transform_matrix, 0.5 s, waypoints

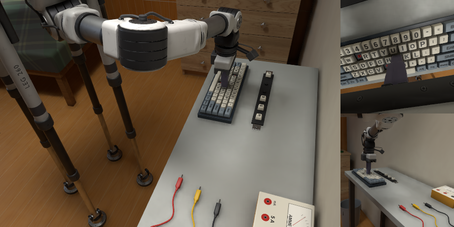R 543 330 48, 0 0 -100, 41 -91 0, 0. Base. Camera 1001 -299 662, -56 46 -69, 70 71 -9
matrix: 0.911 0.413 0.000 0.543 0.413 -0.911 -0.001 0.330 0.000 0.001 -1.000 0.048; gripper: 0.000
base: 0.000 0.000 0.000

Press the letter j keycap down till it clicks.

matrix: 0.911 0.413 0.000 0.543 0.413 -0.911 -0.001 0.330 0.000 0.001 -1.000 0.034
